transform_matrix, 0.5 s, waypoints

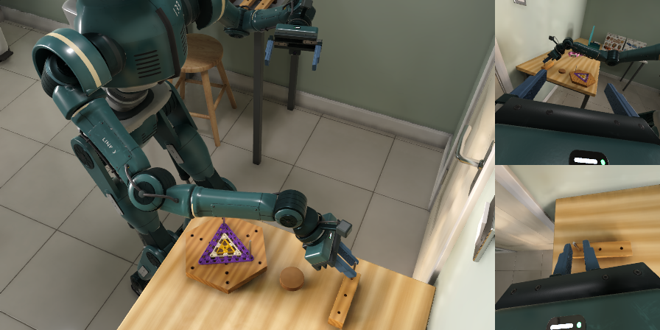R 727 -114 875, 65 22 -73, 33 -95 0, 21. L 355 212 1067, 41 -90 -13, -91 -41 -1, 110. Base. Camera 889 -725 1834, -40 55 -73, 81 58 0
right matrix: 0.685 0.327 0.651 0.727 0.239 -0.945 0.223 -0.114 0.688 0.003 -0.725 0.875; gripper: 0.021
left matrix: 0.039 -0.912 0.407 0.355 -0.124 -0.409 -0.904 0.212 0.992 -0.015 -0.129 1.067; gripper: 0.110
base: 0.000 0.000 0.000

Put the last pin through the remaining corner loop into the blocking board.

right matrix: 0.681 0.331 0.653 0.737 0.241 -0.944 0.228 -0.111 0.691 0.002 -0.723 0.873; gripper: 0.000
left matrix: 0.039 -0.913 0.407 0.355 -0.124 -0.408 -0.904 0.212 0.992 -0.015 -0.129 1.067
